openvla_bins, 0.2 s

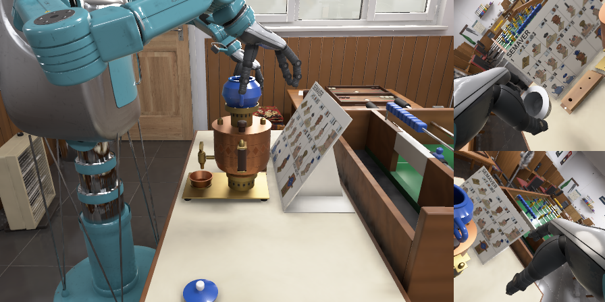R 89 -144 757, 9 90 42, 95 -21 24, 96, tips 15 -12 123, 24 103 125, 6 106 126. L 77 -223 1257, 0 91 41, -98 -8 18, 47, tips 15 -4 124, 15 -90 125, 6 -43 69. Base. Camera 529, -1 -92 -40

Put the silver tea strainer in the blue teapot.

128 128 128 128 128 128 255 128 128 128 128 128 128 128 128 128 124 116 95 128 128 128 87 128 128 128 128 128 128 128 128 128 128 128 128
